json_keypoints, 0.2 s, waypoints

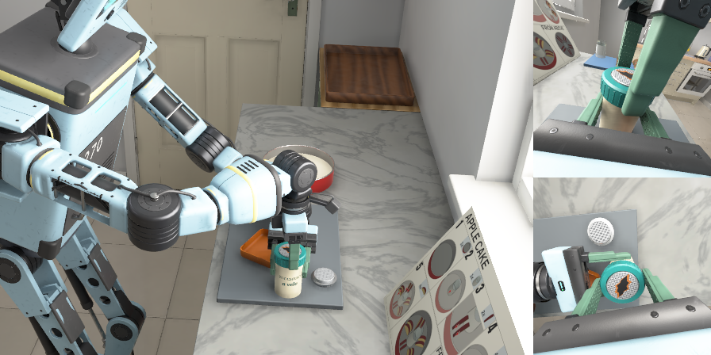R 575 -101 117, 2 0 -100, 32 -95 1, 69. L 573 -105 74, 12 -97 -20, -99 -12 0, 58. Camera 775 -1301 1045, -18 84 -52, 97 23 3
{"right": {"points": [572.9, -101.5, 237.3, 561.5, -59.3, 117.1, 589.4, -143.4, 117.6]}, "left": {"points": [558.4, 11.2, 98.1, 534.1, -110.3, 73.7, 611.7, -100.6, 73.8]}}

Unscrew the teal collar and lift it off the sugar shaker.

{"right": {"points": [573.5, -102.2, 237.1, 545.2, -76.4, 116.9, 601.6, -130.0, 117.4]}, "left": {"points": [559.9, 13.5, 98.3, 541.3, -107.4, 73.5, 609.1, -98.6, 74.0]}}
